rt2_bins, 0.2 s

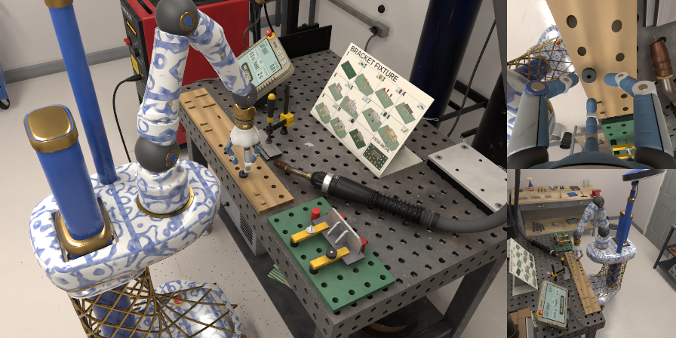R 343 62 77, -1 -1 -100, 67 -74 0, 45, tips 0 -31 147, 27 15 146, -27 15 146. Base. Camera -161 -922 1031, 36 66 -66, 88 -47 0

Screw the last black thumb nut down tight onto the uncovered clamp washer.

0 128 128 121 128 128 128 173 128 128 128 128 128 128 128 128 128 128 128 128
